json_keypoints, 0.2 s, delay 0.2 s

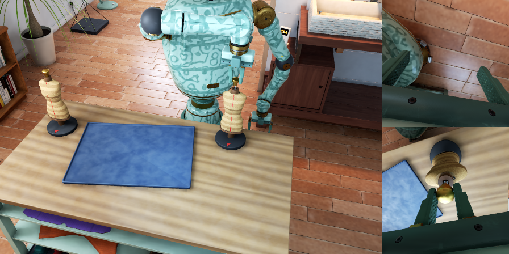R 427 -14 1142, 0 0 -100, 54 84 0, 27. L 12 359 462, 0 0 -100, 47 88 0, 110. Base. Camera 1453 -478 1862, -73 21 -65, 27 96 0
{"right": {"points": [426.7, -13.6, 1262.0, 414.4, -33.5, 1142.0, 439.4, 5.7, 1142.0]}, "left": {"points": [12.3, 358.7, 582.0, 42.7, 415.8, 461.8, -18.8, 301.3, 462.2]}, "base": [0.0, 0.0, 0.000]}

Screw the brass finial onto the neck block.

{"right": {"points": [427.6, -13.3, 1258.9, 416.8, -30.7, 1139.0, 438.6, 3.5, 1138.9]}, "left": {"points": [12.3, 358.6, 582.0, 42.6, 415.7, 461.8, -18.8, 301.2, 462.2]}}
